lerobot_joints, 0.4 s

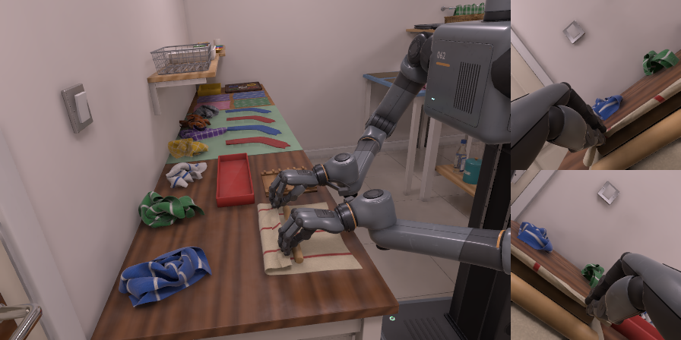R joints 13 30 -56 98 -53 -53 93, 567 -52 842, 63 1 -77, 77 2 63, 0, tips 15 40 124, 24 49 124, 6 50 125, -13 48 121. L joints 8 43 -51 104 -52 -50 99, 566 146 845, 63 1 -77, -77 -2 -64, 0, tips 15 -40 125, 24 -51 125, 6 -50 125, -13 -48 121. Torso joints 663. Base. Camera 632 783 1325, -1 -91 -41, -100 5 -8
{"right_j1.pos": 12.7, "right_j2.pos": 30.2, "right_j3.pos": -56.2, "right_j4.pos": 97.7, "right_j5.pos": -53.4, "right_j6.pos": -53.3, "right_j7.pos": 92.7, "right_grip.pos": 0, "right_thumb_x.pos": 15.4, "right_thumb_y.pos": 39.6, "right_thumb_z.pos": 124.4, "right_index_x.pos": 23.6, "right_index_y.pos": 48.6, "right_index_z.pos": 124.3, "right_middle_x.pos": 5.6, "right_middle_y.pos": 50.1, "right_middle_z.pos": 125.4, "right_ring_x.pos": -12.6, "right_ring_y.pos": 48.0, "right_ring_z.pos": 121.2, "left_j1.pos": 7.6, "left_j2.pos": 43.3, "left_j3.pos": -51.0, "left_j4.pos": 103.8, "left_j5.pos": -51.9, "left_j6.pos": -49.6, "left_j7.pos": 99.0, "left_grip.pos": 0, "left_thumb_x.pos": 15.1, "left_thumb_y.pos": -40.1, "left_thumb_z.pos": 124.6, "left_index_x.pos": 23.8, "left_index_y.pos": -51.4, "left_index_z.pos": 125.2, "left_middle_x.pos": 5.6, "left_middle_y.pos": -50.2, "left_middle_z.pos": 124.8, "left_ring_x.pos": -12.6, "left_ring_y.pos": -47.5, "left_ring_z.pos": 120.5, "t1.pos": 663.1, "forward.pos": 0.0, "left.pos": 0.0, "turn_left.pos": 0.0}

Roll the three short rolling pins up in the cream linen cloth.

{"right_j1.pos": 11.7, "right_j2.pos": 30.6, "right_j3.pos": -56.2, "right_j4.pos": 99.8, "right_j5.pos": -52.8, "right_j6.pos": -54.2, "right_j7.pos": 91.3, "right_grip.pos": 0, "right_thumb_x.pos": 20.1, "right_thumb_y.pos": 69.0, "right_thumb_z.pos": 111.6, "right_index_x.pos": 21.8, "right_index_y.pos": 32.2, "right_index_z.pos": 117.2, "right_middle_x.pos": 5.6, "right_middle_y.pos": 40.6, "right_middle_z.pos": 120.5, "right_ring_x.pos": -12.2, "right_ring_y.pos": 48.0, "right_ring_z.pos": 121.2, "left_j1.pos": 6.4, "left_j2.pos": 44.0, "left_j3.pos": -51.0, "left_j4.pos": 105.9, "left_j5.pos": -51.3, "left_j6.pos": -50.5, "left_j7.pos": 97.8, "left_grip.pos": 0, "left_thumb_x.pos": 20.3, "left_thumb_y.pos": -71.0, "left_thumb_z.pos": 111.3, "left_index_x.pos": 21.9, "left_index_y.pos": -32.9, "left_index_z.pos": 117.3, "left_middle_x.pos": 5.6, "left_middle_y.pos": -41.8, "left_middle_z.pos": 120.6, "left_ring_x.pos": -13.0, "left_ring_y.pos": -47.3, "left_ring_z.pos": 120.4, "t1.pos": 663.1, "forward.pos": 0.0, "left.pos": 0.0, "turn_left.pos": 0.0}
